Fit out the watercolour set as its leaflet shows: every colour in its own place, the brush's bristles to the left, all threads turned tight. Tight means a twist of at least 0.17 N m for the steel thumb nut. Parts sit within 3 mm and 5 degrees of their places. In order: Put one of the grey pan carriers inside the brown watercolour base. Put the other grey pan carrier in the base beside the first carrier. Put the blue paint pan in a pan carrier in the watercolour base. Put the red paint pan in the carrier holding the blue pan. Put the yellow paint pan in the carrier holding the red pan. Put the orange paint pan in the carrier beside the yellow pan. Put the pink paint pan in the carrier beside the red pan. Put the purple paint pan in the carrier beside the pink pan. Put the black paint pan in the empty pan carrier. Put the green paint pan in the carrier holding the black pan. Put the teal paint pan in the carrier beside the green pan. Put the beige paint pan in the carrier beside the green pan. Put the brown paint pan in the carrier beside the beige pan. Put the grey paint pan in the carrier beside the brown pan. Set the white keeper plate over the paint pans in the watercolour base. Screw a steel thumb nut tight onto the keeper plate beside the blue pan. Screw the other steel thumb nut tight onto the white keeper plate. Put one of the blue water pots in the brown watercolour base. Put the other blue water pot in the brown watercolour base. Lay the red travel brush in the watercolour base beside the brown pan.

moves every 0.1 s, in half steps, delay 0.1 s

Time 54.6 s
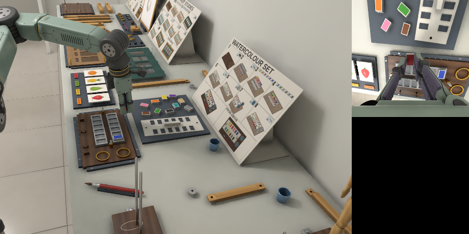C536 R463648466509598516537512408018e371587480

R471526475502506501500
R489520489
hold
R500500500
hold
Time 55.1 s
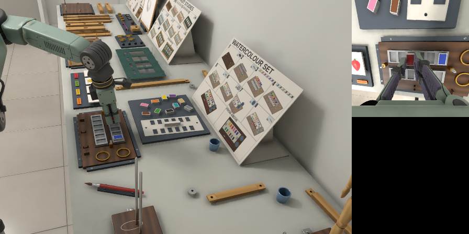C536 R455652459510598518532514406018e364588479

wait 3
R500508500
R500516500
R500518500
R498512499
R500506500495500502500
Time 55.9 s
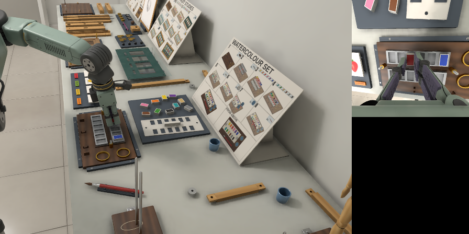C536 R455655459510598518532514406018e364589479

R500504500490500504500
R501504503482498507500
R500504504479498509500
R501504503482500507500
R501504503487500505500
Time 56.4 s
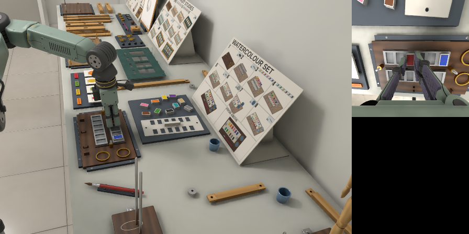C536 R455656460505600507532505405018e365592480

R501504503491500505500
R502504501495500507500
R502504501
hold
hold
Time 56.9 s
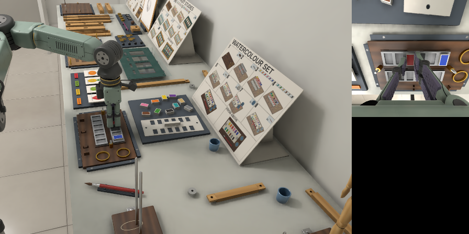C536 R455657460500600500532500405018e367593481

R500500500500500500510
R500500500500500500506
hold
hold
R500490500
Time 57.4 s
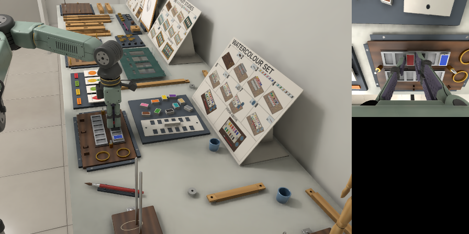C536 R455657460500600500532500405024e367593481

R500472500
R512460514
R531462539
R555474566500502500500
R575488590500504500500
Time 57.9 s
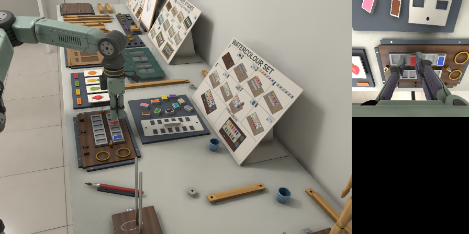C536 R460650465501600500532500405024e369590481

R583498602502504501511
R587502608502504501500
R588502606
R588500606503502499500
R586504605503504499500
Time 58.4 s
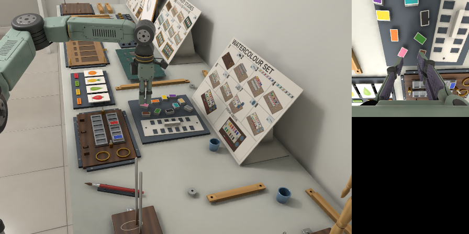C536 R482649491499600499529499404035e390592483

R584508600
R564514579
R542520550503502497500
R520522526
hold
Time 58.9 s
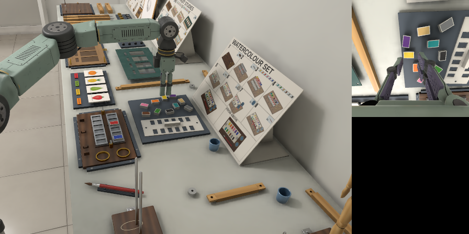C536 R498652511500600499527499404035e413595480

hold
R500500500
hold
hold
R500512500
R500524500500502500500
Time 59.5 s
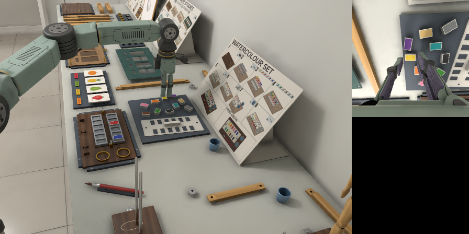C536 R499653511500600500527500404035e414596480

R500528500
R498524499
R498516499
R500508500
hold
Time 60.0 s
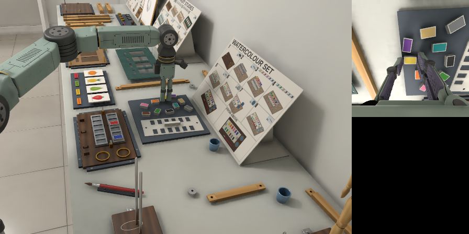C536 R498658511500600500526500403035e413599480

R500500500500500500489
hold
hold
hold
hold
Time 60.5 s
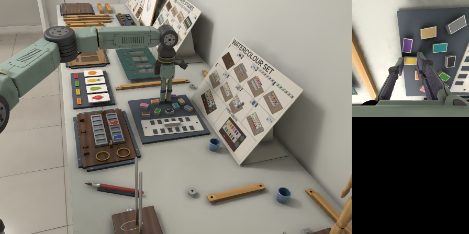C536 R498659511500600500526500403030e413599480

R500500500500500500494
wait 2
R500486500
R498470499499498502500
R489452491501482503500
R476448479502462505500
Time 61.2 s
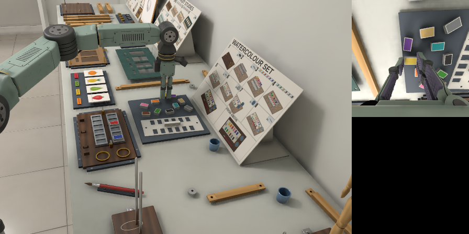C536 R498655511500600500527500404029e413598480

R452456460503442508500
R430476445501428509500e431480510
R419490435500422511500e423484509
R418498433497422512500
R416500432495422511500
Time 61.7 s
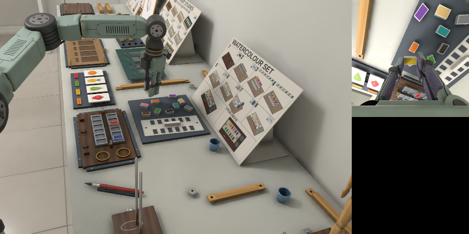C536 R482647499493600501576506435029e400590482

R416502432494420510500
R418500433494420510500
R420502432492422510500
R423508435490426509500
R431516443491434507500
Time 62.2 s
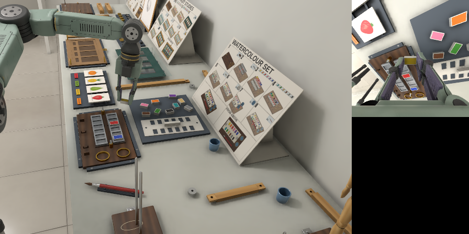C536 R461647481488599490599512499029e380585481

R455522462493452506500
R474526478495470502500
R490518492
hold
R500500500500500500500
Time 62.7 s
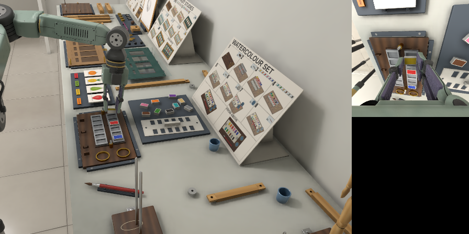C536 R452652474490598482595515528029e368585479

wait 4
R500508500
R500516500500498500500
R500518500
R500512500
R500506500505500498500
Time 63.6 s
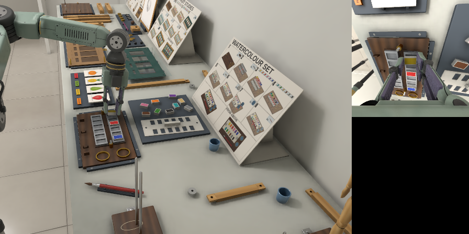C536 R452655474490598482594515529029e369586480

R500504500510500496500
R501502498518498493500
R499502497522498490500
R500504496519500491500
R499506497513500495500
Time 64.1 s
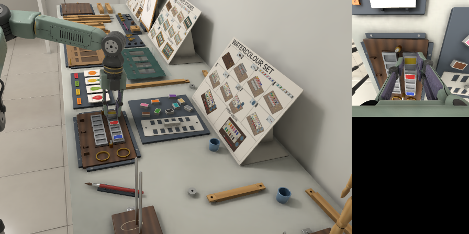C536 R452656474495600493595507531029e365584478

R499506497507500494500
R498504499504500495500
R498502499502500496500
hold
hold
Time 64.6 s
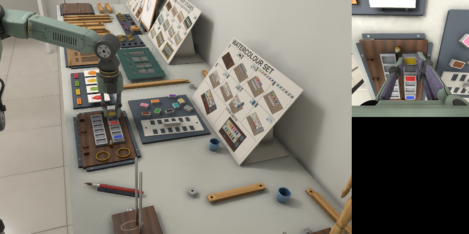C536 R452657473500600500595500532029e362583477

hold
hold
hold
R498502499
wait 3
R500502500500500500510
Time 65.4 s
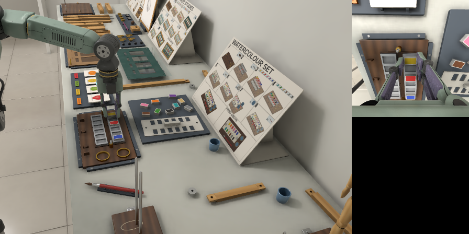C536 R451657473500600500595500532029e362583477

R500502500500500500506
hold
hold
R500488500
R500470500
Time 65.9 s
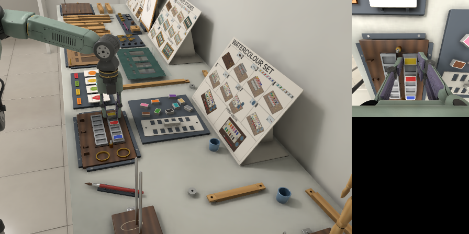C536 R451657473500600500595500532035e362583477

R511460509
R534462527
R562474550
R584488568500502500500
R596498575e600522525
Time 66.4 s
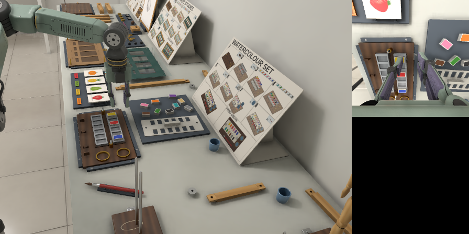C536 R460649480500600500595500531035e368580478

R602500582500504500500
R597504578
R591508573503502499500
R573516559
R545522538
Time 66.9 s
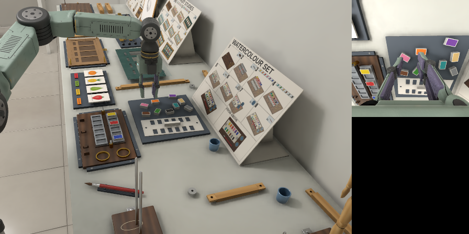C536 R485650499499600499596501529035e395586481

R520522519
R508512508
hold
hold
hold
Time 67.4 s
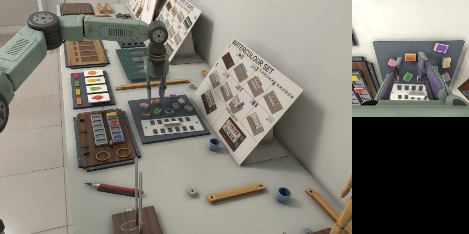C536 R490653503500600500596500529035e402589481

hold
R500510500
R500522500
R501528498
R501524498
R500516500
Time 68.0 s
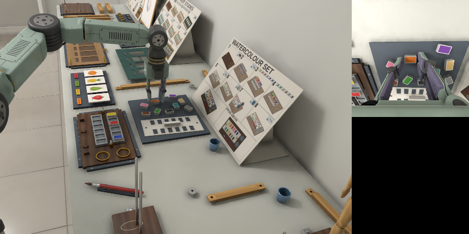C536 R490657503500600500596500529035e402591482

hold
hold
R500500500500500500489
hold
hold
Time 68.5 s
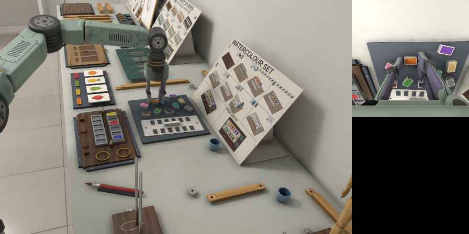C536 R490659503500600500596500529034e402592482

hold
hold
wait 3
R500486500
R497470497
R483450484497500501500
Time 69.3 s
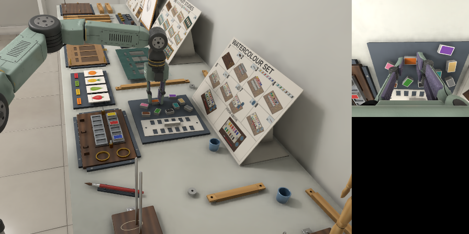C536 R490658503500600500596500529029e402591482

R465442466494498504500
R439456440489498506500
R416478415485498509500
R403494401485498509500
R403500401485498509500e415496495
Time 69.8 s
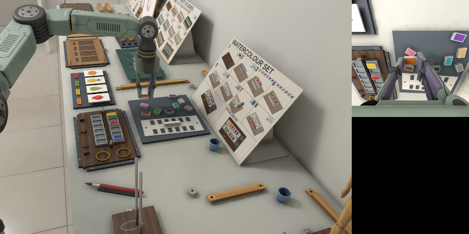C536 R478647491497600494595505530029e390584481

R404508403484498508500
R415516414484498508500
R441524438488498508500
R467528465
R488520486495500502500
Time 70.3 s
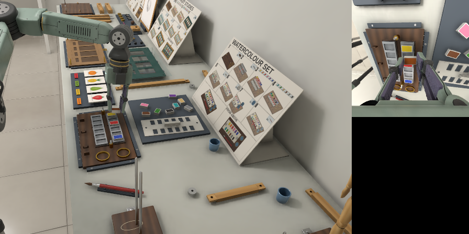C536 R456650469491598484594514531029e371584479

hold
hold
R500500500
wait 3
R500510500
R499516502
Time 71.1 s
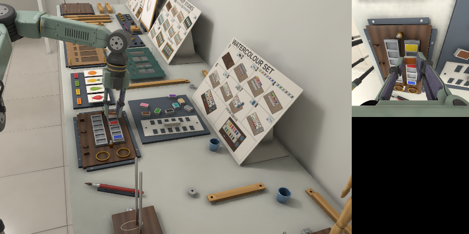C536 R454652468490598482594515531029e370585480

R499518502
R500512500502498501500
R500506500505498498500
R500502500510500496500
R500502500516500492500
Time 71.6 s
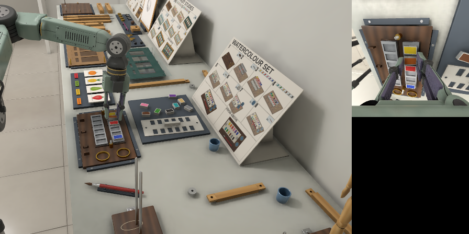C536 R454656468491598484594514532029e370586480

R500504496522498490500
R498504495519498491500
R497504497513500495500
R498506499509500495500
R498506499504500495500
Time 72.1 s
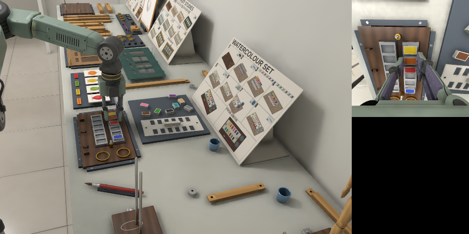C536 R454657467498600499594502533029e366582478

hold
hold
hold
R500502500500500500510
R500502500500500500506
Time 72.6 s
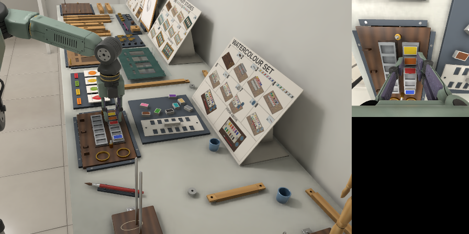C536 R454657467500600500594500533029e365582478

hold
hold
R500488500
R500470500
R512460514500508500500
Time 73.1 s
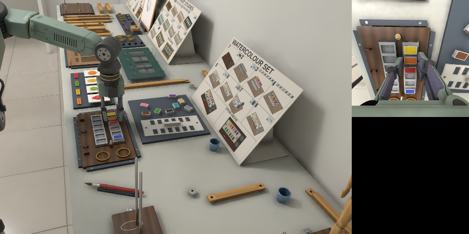C536 R453656467500600500594500533035e365582477

R533462535500522500500
R557474561500536500500
R577488585500550500500
R585500592500556500500
R587506593501556498500
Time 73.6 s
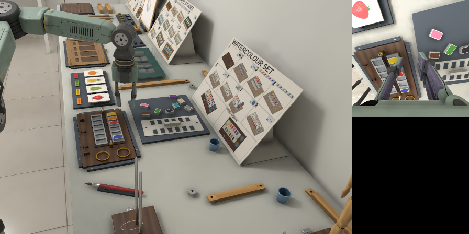C536 R466649481500600499600500505035e374582480

R570514577503546499500
R544522551503530499500
R521524526503516499500
hold
hold
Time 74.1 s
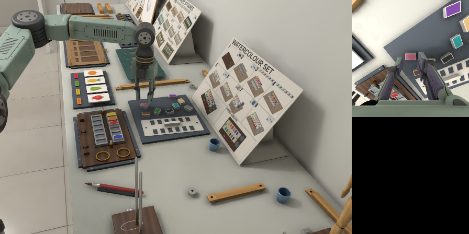C536 R479653495500600499597500475035e390589482

hold
hold
hold
R500512500
R500524500
R500530500
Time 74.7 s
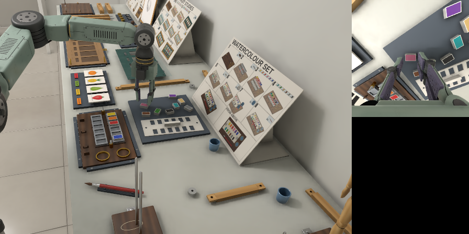C536 R479654495500600500597500476035e390589483

R500524500
R500514500
R500506500
hold
R500502500500502500489
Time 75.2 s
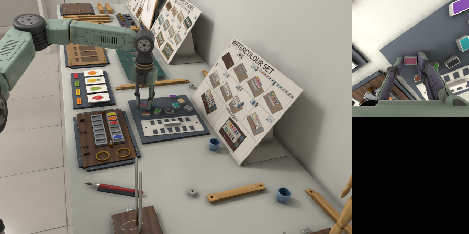C536 R479659495500600500597500476035e390592483

hold
R500500500500500500500
hold
hold
R500500500500500500494
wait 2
R500486500
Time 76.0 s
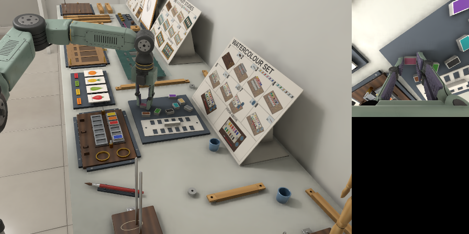C536 R479659495500600500597500475029e390592483

R499470497500498500500e501490498
R492452484498490504500e495480496
R481444464495480507500
R464456431494470510500
R450476403490462513500
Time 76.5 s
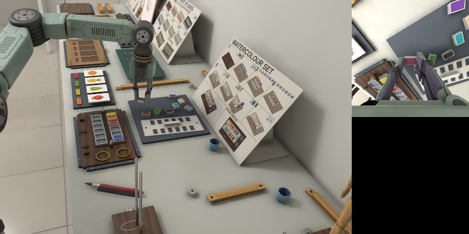C536 R477649490498600498599502485029e389588482

R442492389488458512500
R441498386486458512500
R444508390485460511500
R453516406485464509500
R467526434489474506500
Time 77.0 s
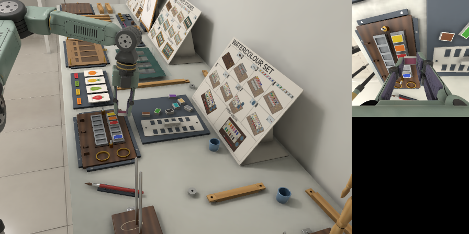C536 R462648462490599487597512520029e379581480

R482526464494486504500
R495518487
R498508495
hold
R500500500
